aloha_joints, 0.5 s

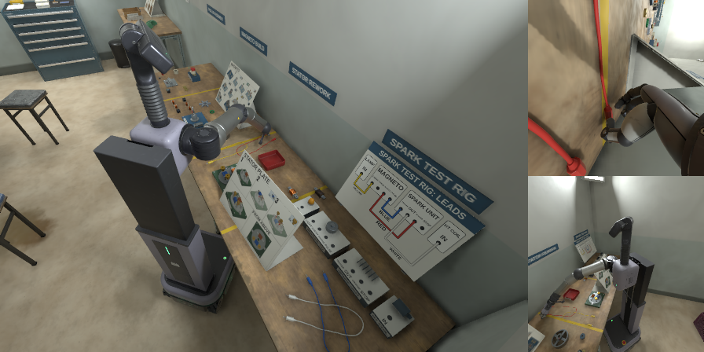R joints 88 2 -20 50 -58 32 5, 692 -224 10, 55 -34 -77, 52 85 0, 12, tips 14 22 90, 14 57 92, 5 36 62, -9 34 56. Torso joints 834. Base. Camera -560 -561 986, 66 18 -73, 29 -96 3
[1.542, 0.026, -0.351, 0.865, -1.018, 0.560, 0.089, 0.15, 0.014, 0.022, 0.090, 0.014, 0.057, 0.092, 0.005, 0.036, 0.062, -0.009, 0.034, 0.056, 0.834, 0.000, 0.000, 0.000]

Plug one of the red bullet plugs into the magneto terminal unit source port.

[1.514, 0.032, -0.352, 0.831, -1.030, 0.562, 0.101, 0.15, 0.014, 0.022, 0.091, 0.014, 0.057, 0.092, 0.005, 0.036, 0.062, -0.009, 0.034, 0.056, 0.834, 0.000, 0.000, 0.000]
